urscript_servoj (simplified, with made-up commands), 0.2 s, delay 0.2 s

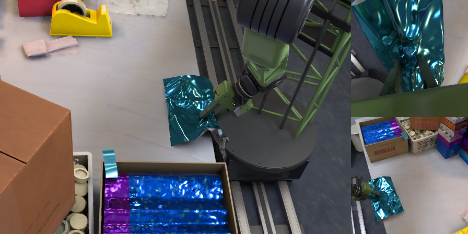R joints -15 85 135 32 -64 129, 573 20 745, 41 -38 -83, 59 -58 56, 36. Torso joints 938. Base. Camera 1455 486 1821, -56 -37 -74, -65 75 13
servoj([-0.2646, 1.4909, 2.3531, 0.5593, -1.1114, 2.2463])
rq_move(166)
set_torso([0.938])
set_base([0.000, 0.000, 0.0000])

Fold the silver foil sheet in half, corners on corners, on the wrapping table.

servoj([-0.2677, 1.4545, 2.3904, 0.5486, -1.0989, 2.2546])
rq_move(197)
set_base([0.000, 0.000, -0.0004])
